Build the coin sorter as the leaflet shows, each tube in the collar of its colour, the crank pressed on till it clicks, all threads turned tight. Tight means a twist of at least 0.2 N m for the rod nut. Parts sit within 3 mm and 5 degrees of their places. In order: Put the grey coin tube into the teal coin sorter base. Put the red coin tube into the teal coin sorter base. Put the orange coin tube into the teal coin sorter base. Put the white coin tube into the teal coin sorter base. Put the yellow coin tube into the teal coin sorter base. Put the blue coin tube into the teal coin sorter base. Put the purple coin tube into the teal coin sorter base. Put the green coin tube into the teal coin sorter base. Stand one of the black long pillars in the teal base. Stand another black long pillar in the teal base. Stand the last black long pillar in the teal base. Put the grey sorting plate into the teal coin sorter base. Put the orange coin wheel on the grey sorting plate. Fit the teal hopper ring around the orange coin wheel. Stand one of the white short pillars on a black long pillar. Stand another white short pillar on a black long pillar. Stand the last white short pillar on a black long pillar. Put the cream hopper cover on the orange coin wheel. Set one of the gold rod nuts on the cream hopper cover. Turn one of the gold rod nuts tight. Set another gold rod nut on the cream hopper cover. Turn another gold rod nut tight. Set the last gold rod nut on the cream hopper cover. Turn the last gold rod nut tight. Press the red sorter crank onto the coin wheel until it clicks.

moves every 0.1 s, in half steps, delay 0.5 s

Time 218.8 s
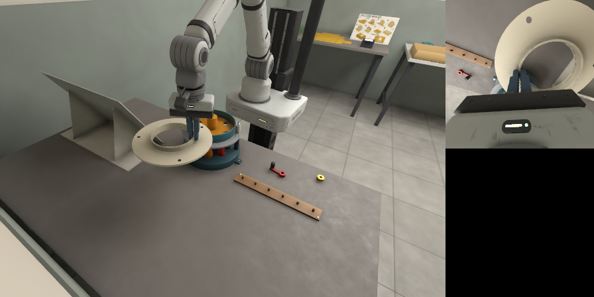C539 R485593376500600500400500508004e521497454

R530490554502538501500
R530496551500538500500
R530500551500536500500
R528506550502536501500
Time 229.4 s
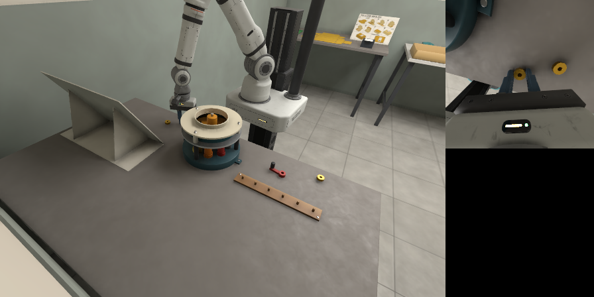C539 R460642469500600499401500511026e493497483

R502470501
R500448500
R500430500
R500412500
R501402498500496500500
R507402481501480498500
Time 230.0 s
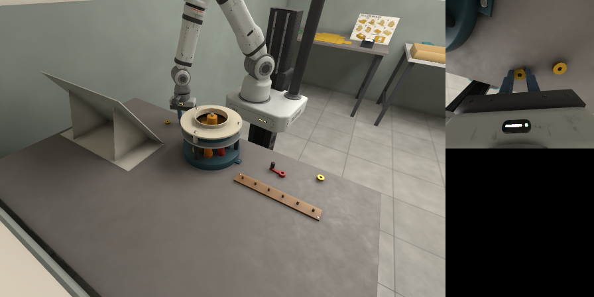C539 R460642469500600500401500511025e493497483

R512408461501460498500
R518422440500444500500
R521436431500432500500
R523450425500428500500
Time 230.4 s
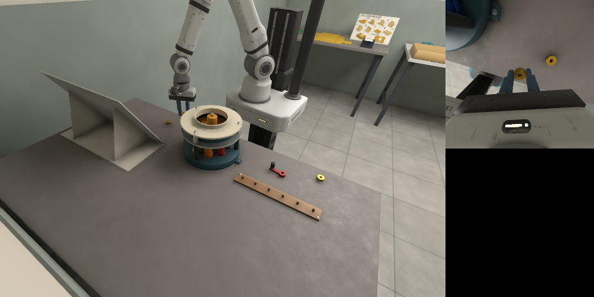C539 R460628469500600499401500511025e505489488

R523460425498426499500
R523468425498426499500
R521472426498428499500
R523476425500428500500
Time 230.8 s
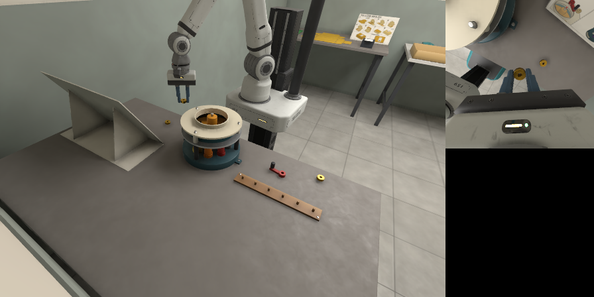C539 R462608461500600500401500485025e521483492

R523476425500426500500
R523476425498426499500
R521478426498428499500
R523482427498428499500
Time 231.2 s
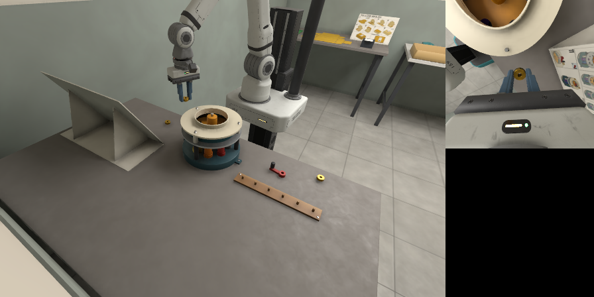C539 R467599445500600500423500437025e526482490

R524486426500426500500
R523492425500426500500
R523498425498428499500
R521510431498432499500
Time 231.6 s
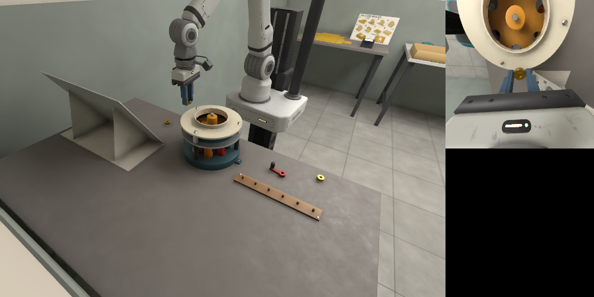C539 R472594430500600500466500406025e526483485

R520520437498440499500
R514532454498456499500
R508540472498472499500
R503536488
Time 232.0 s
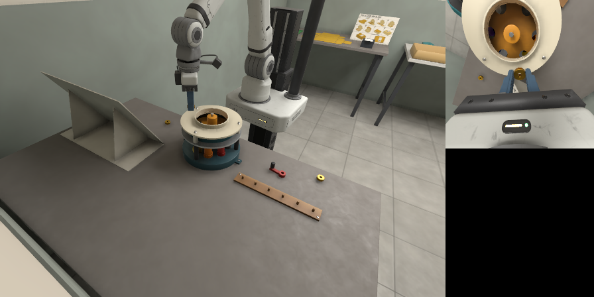C539 R477591414499600500519500402024e526485479

R502526497499496502500
hold
hold
hold
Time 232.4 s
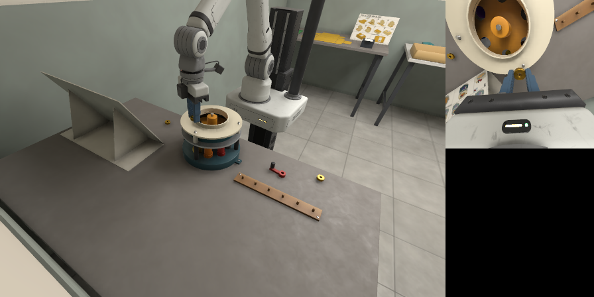C539 R481594402500600500556500417024e523488470

R500500500
hold
R498502499
R498504499
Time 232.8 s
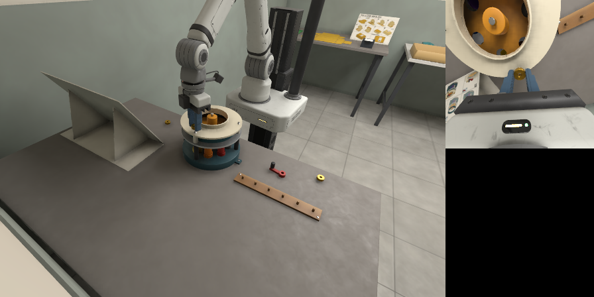C539 R482601399500600499563500422024e522490467

R498506499
R500506500501508498500
R499504502500540500500
R499504502500574500500
R499502502500594500500
R500502500500598500500
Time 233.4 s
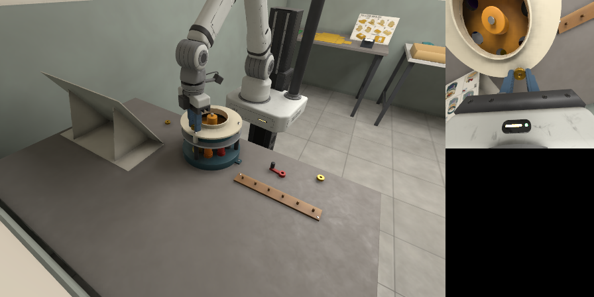C539 R482602399500600499563500422024e522490466

R500502500500598500500
R502504501500598500500
R502504501500598500500
R502504501500598500500
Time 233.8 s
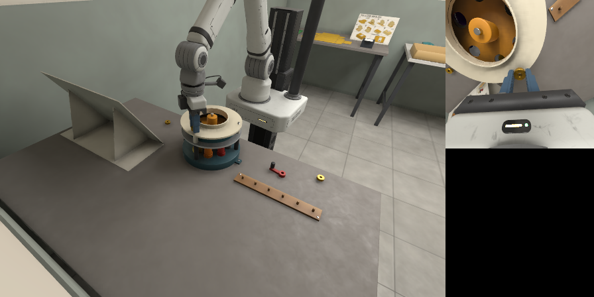C539 R482603399500600499531499405024e521491466

R500502500500598500500
R500500500500598500500
R500500500500598500500
R500502500500598500500
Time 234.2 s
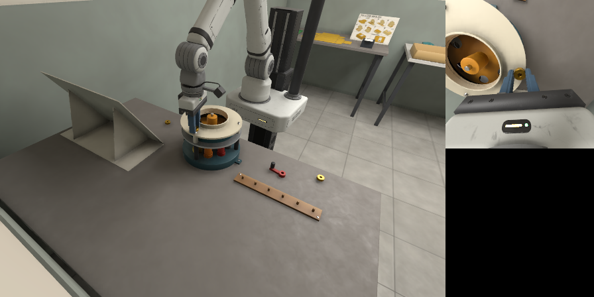C539 R482603399500600499461499408024e521491465

R500502500500598500500
R500502500500598500500
R501502498500598500500
R501502498500598500500
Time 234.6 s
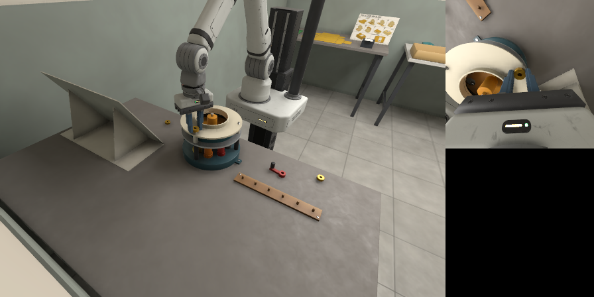C539 R482604400500600500411500455024e521491465

R501502498500598500500
R499502497500598500500
R499504497500596500500
R499502497499598502500
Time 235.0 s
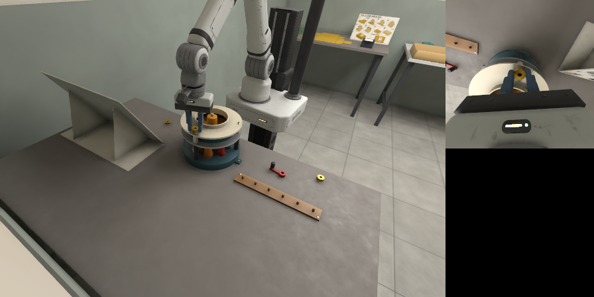C539 R482604400500600500403500525024e521491465

R499502497499598502500
R499502497500598500500
R499504497500598500500
R499502497499598502500
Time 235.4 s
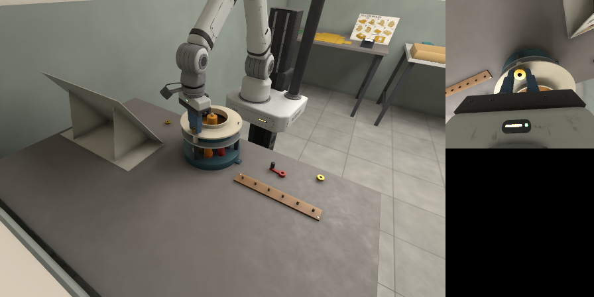C539 R482604400500600500442500582024e521491465

R499502497499598502500
R499502497500598500500
R499502497500598500500
R499502497499598502500
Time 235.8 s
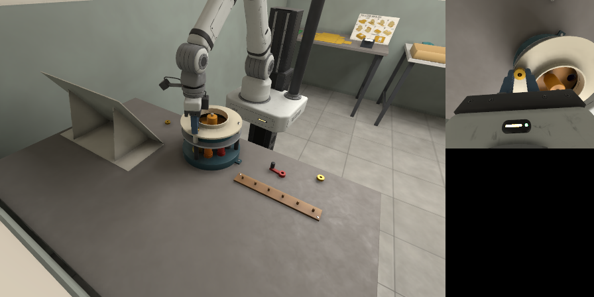C539 R482604400500600500510500600024e521491465

R498502499500598500500
R498502499500598500500
R498502499499598502500
R498502499499594502500
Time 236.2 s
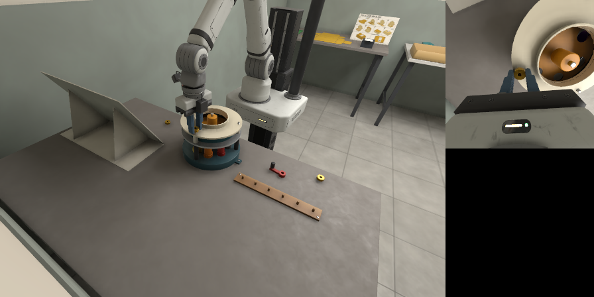C539 R482604399500600500572500569024e521491465

R498502499500566500500
hold
R498502499500506500500
hold
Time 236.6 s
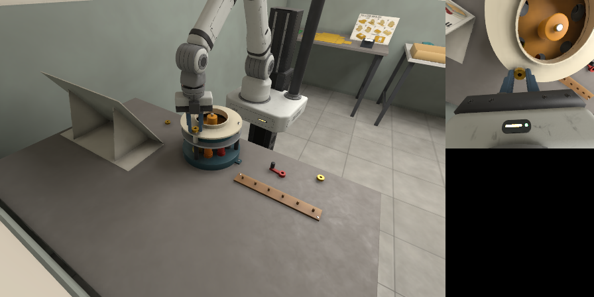C539 R482604399500600500599500514024e521491465

R500500500
hold
hold
hold
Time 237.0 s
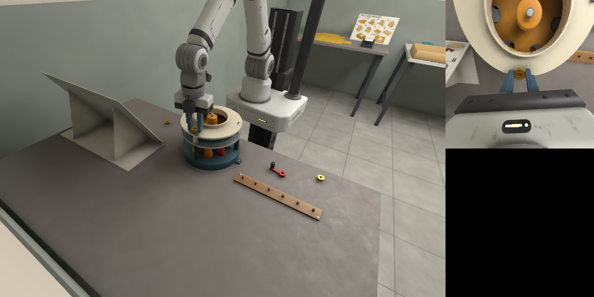C539 R482604399500600500595500468024e521491465

R500500500500492500510
R498502499500454500500
R498502499500410500500
R500500500500388500500
R502498501500386500500
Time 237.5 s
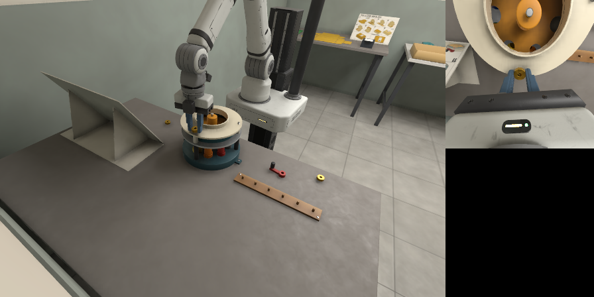C539 R482604399500600499594500467024e521491465

R502498501500386500500
R502500501500384500500
R500500500500384500500
R499500502500384500500
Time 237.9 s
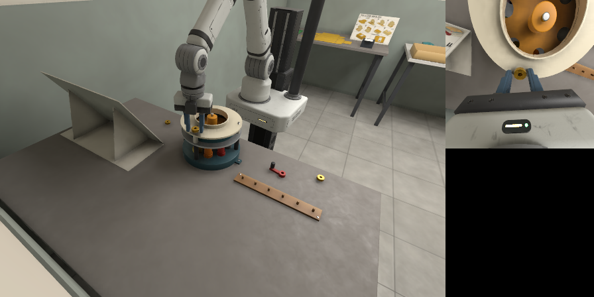C539 R482604399500600500600500499034e521491465

R499500502500384500500
R500500500500386500500
R500498500500386500500
R500498500501384498500
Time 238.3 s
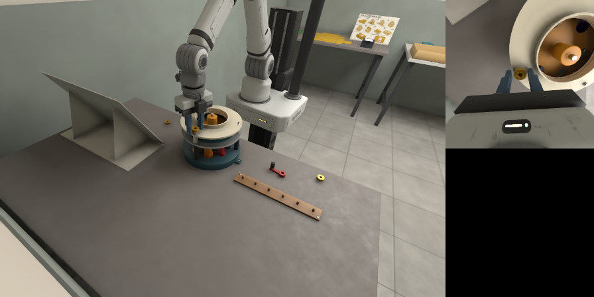C539 R482604399500600500575500566034e521491465

R500500500501384498500
R500500500500386500500
R500500500500386500500
R502500501500384500500
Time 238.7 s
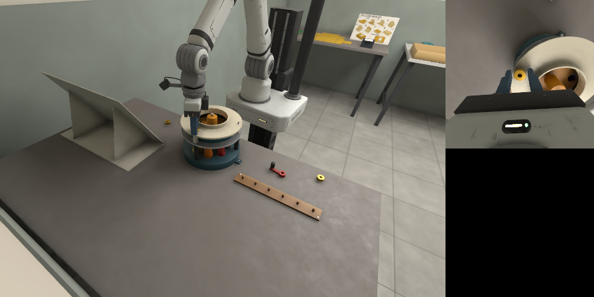C539 R482604399500600499491501600034e521491465

R500500500500384500500
R500500500500384500500
R500498500500386500500
R500500500500386500500
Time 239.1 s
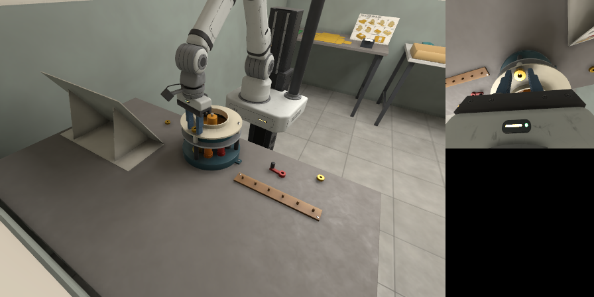C539 R482604399500600499420501560034e521491465

R500500500500384500500
R500500500500384500500
R500500500500384500500
R500500500500386500500
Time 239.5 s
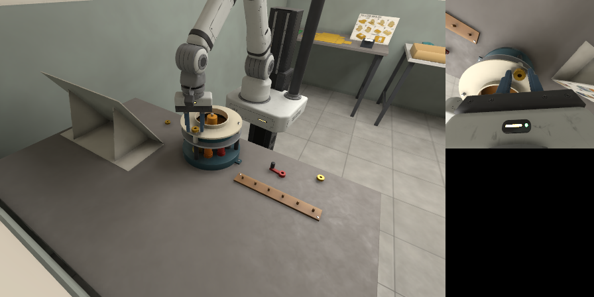C539 R482604399500600499402500481034e521491465

R502500501500386500500
R502498501500384500500
R500498500498384499500
R500500500498400499466
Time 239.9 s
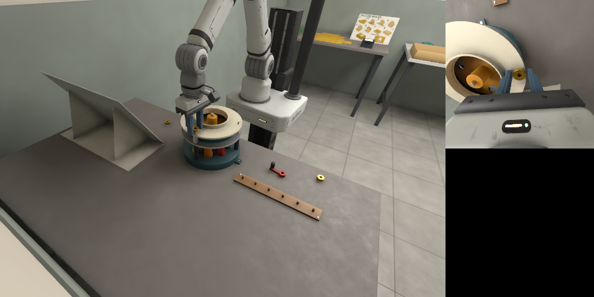C539 R482604399500600500448500415034e521491465

R499500502500478500500
R499500502500562500500
R500500500500606500500
R500500500500616500500
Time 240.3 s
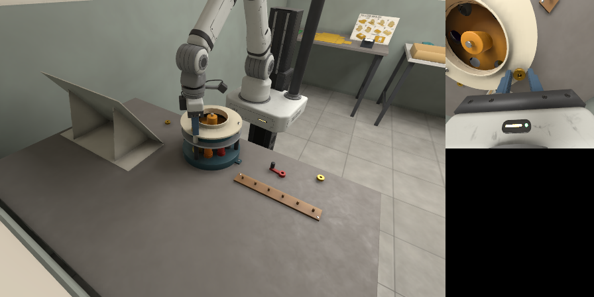C539 R482604399500600500528500404034e521491465

R500500500500616500500
R500500500500616500500
R500500500500616500500
R500500500500616500500
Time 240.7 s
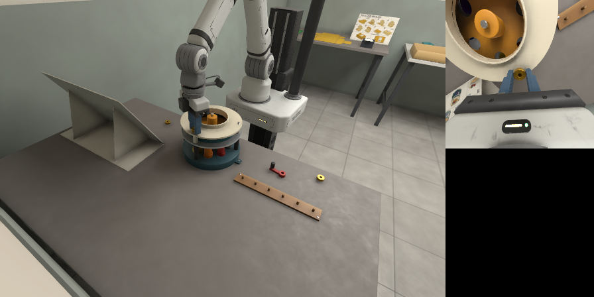C539 R482604400500600499547499412026e521491465

R501500498500614500500
R501500498500614500500
R501500498500616500500
R501500498500616500500
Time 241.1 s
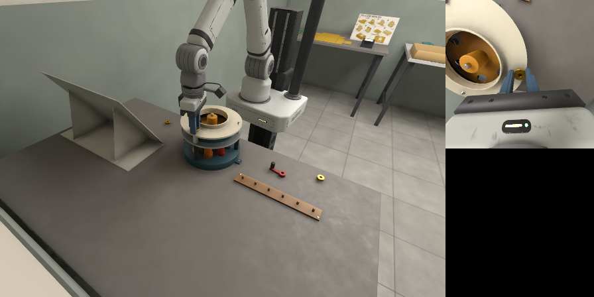C539 R482604400500600499476499403024e521491465

R499500497500616500500
R499500497500616500500
R498500499500616500500
R498500499500614500500
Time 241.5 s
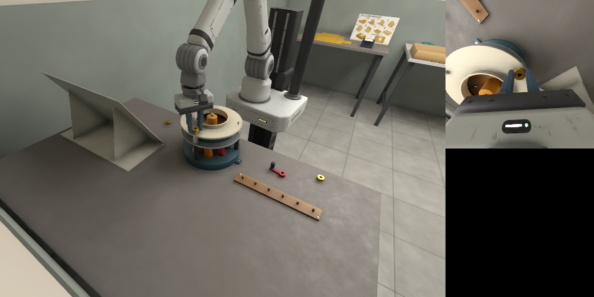C539 R482604400500600499407500462024e521491465

R498500499500614500500
R498500499500616500500
R498500499500616500500
R498500499500616500500
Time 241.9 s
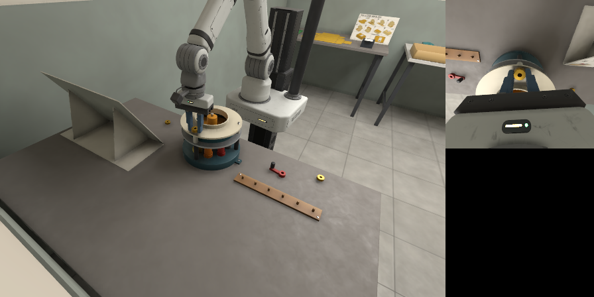C539 R482604400500600499410500544024e521491465

R498500499500616500500
R498500499500616500500
R498500499500616500500
R498500499500614500500
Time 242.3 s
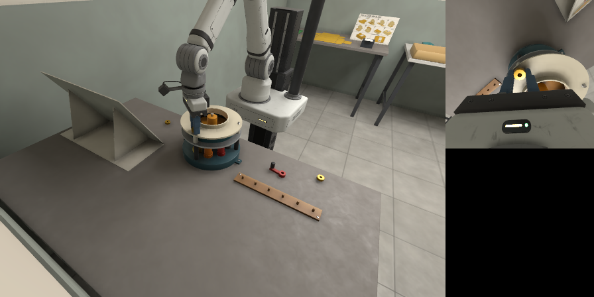C539 R482604400500600499472501596024e521491465

R498500499500614500500
R500500500500616500500
R500500500500616500500
R500500500500608500500
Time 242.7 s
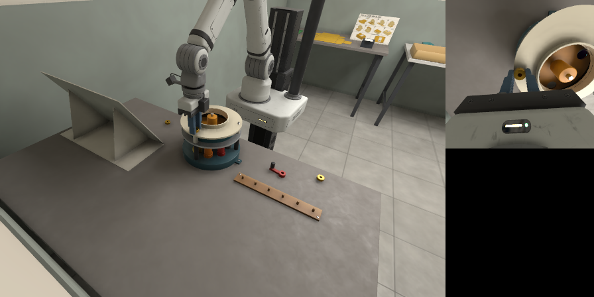C539 R482604400500600499552501585024e521491465

R500500500500570500500
hold
hold
hold
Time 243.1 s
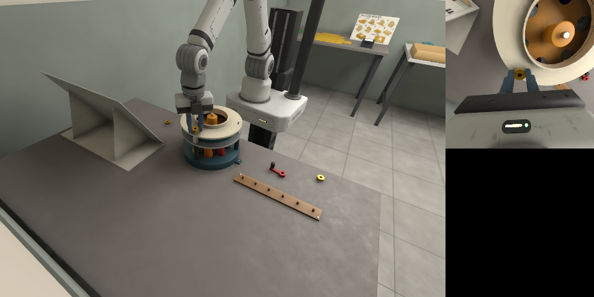C539 R482604399500600499598500518024e521491465

R500500500500454500510
R500500500500408500500
R500500500500386500500
R500500500500384500500
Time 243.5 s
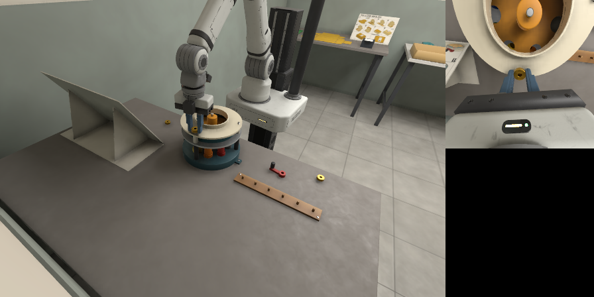C539 R482604399500600499594500467024e521491465

R500500500500384500500
R500500500500384500500
R500498500500384500500
R500498500500384500500
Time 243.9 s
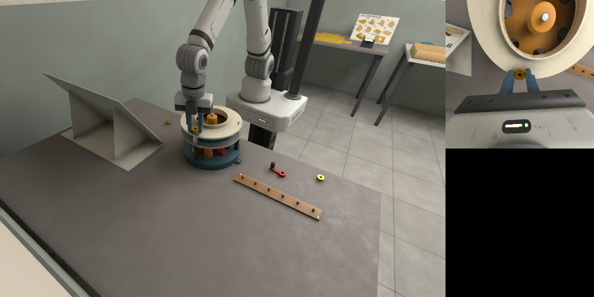C539 R482604399500600499599500488025e521491465

R499500502500386500500
R499500502500386500500
R500500500500384500500
R500500500500384500500
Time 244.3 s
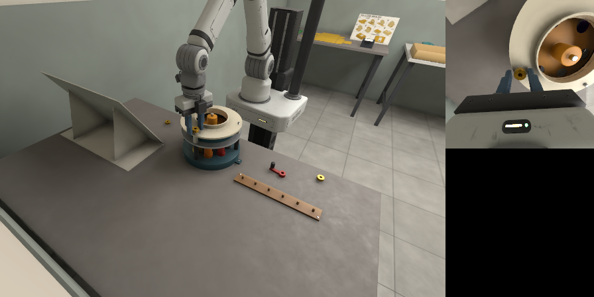C539 R482604399500600499575501566034e521491465

R500500500502384501500
R500500500502386501500
R502498501500386500500
R502500501500384500500
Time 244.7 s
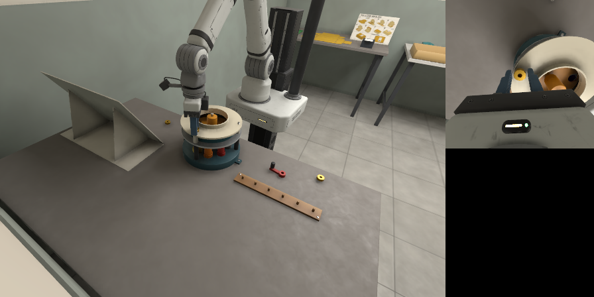C539 R482604400500600499491501600034e521491465

R500500500500384500500
R500500500500384500500
R500498500500384500500
R500498500500384500500
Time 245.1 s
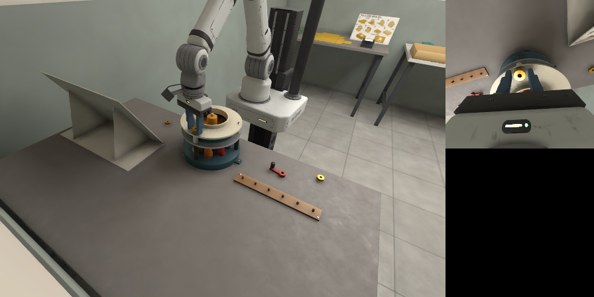C539 R482604399500600499420500560034e521491465

R500500500500386500500
R500500500500386500500
R500500500500384500500
R500500500500384500500
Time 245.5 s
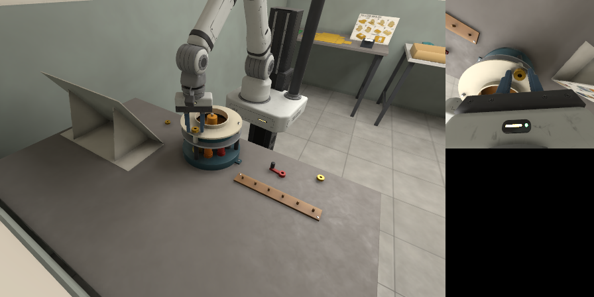C539 R482604399500600499402500481034e521491465

R500500500500384500500
R500500500500384500500
R500498500499386502500
R500500500499400502466
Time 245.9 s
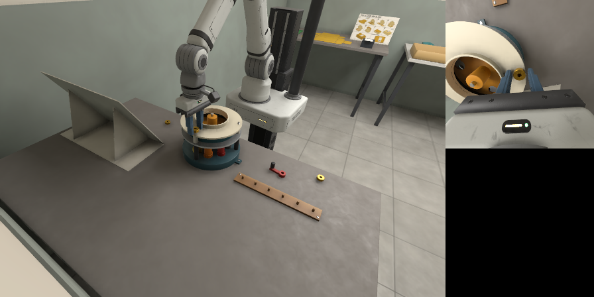C539 R482604399500600499448499415034e521491465

R501500503500478500500
R500500500500562500500
R500500500500606500500
R500500500500616500500
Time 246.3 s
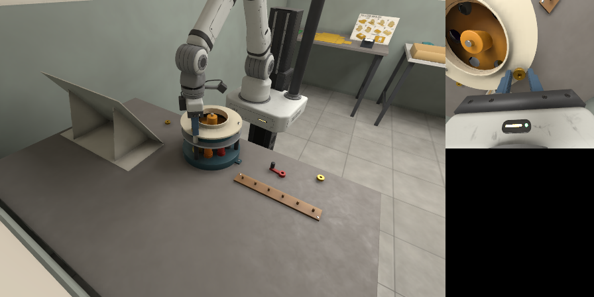C539 R482604399500600500529499404034e521491465

R500500500500616500500
R500500500500616500500
R500500500500616500500
R500500500500616500500
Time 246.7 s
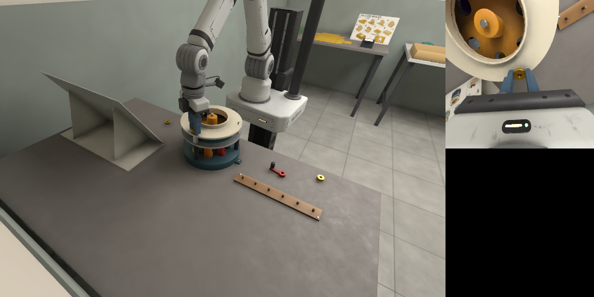C539 R482604400500600499547500412025e521491465

R501500498500614500500
R501500498500614500500
R501500498500616500500
R501500498500616500500
